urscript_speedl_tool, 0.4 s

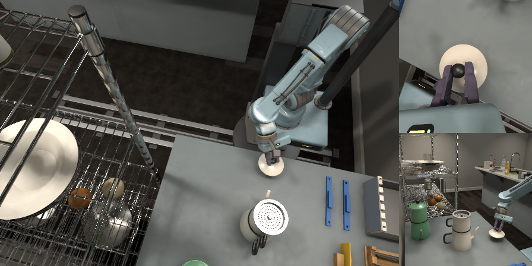R 255 854 321, 24 77 -60, -93 1 -36, 20. Camera 918, 0 89 45, 100 0 0

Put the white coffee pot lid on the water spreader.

speedl(in_tool([0.023, 0.001, -0.027, 0.00, 0.00, 0.00]), a=5)
rq_move(255)
